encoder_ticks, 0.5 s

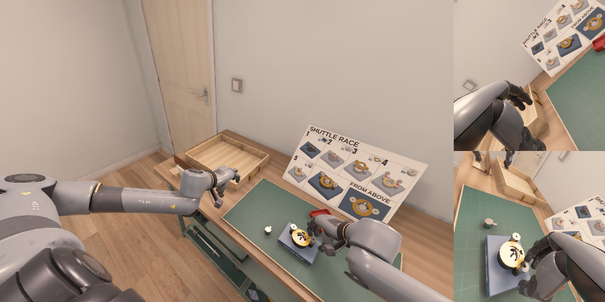R joints 47 58 -70 119 37 -52 47, 532 -68 874, -1 -1 -100, 82 57 -2, 32, tips 17 23 123, 26 73 125, 6 70 125, -13 40 66. L joints 10 84 -42 125 2 -36 74, 551 278 925, 34 5 -94, -92 21 -32, 69, tips 16 -4 124, 27 -89 125, 6 -89 125, -13 -40 67. Torso joints 668. Camera 129 41 1440, 71 41 -57, 50 -87 0
2578,2706,1254,3400,2465,1452,2580,32,17,23,123,26,73,125,6,70,125,-13,40,66,2157,2999,1575,3467,2073,1636,2891,69,16,-4,124,27,-89,125,6,-89,125,-13,-40,67,668

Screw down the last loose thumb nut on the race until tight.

2723,2729,1203,3303,3017,1581,1864,30,17,23,122,26,70,125,6,70,125,-13,40,67,2160,2998,1573,3467,2075,1634,2889,69,16,-4,124,28,-90,125,6,-89,125,-13,-41,66,668
